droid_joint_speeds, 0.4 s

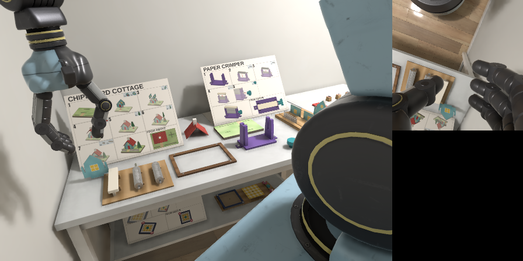R joints 1 12 21 120 -5 49 -61, 546 159 304, -1 0 -100, 10 99 0, 40, tips 0 -34 177, 30 30 178, 0 30 178, -30 30 178. Torso joints 535. Camera 26 262 513, 70 -56 -44, -66 -74 -10

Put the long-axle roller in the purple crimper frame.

[0.13, 0.39, -0.20, -0.16, -0.11, -0.21, 0.08, 0.74, 0.000, 0.000, 0.000, 0.000, 0.000, 0.000, 0.000, 0.000, 0.000, 0.000, 0.000, 0.000, 0.000]
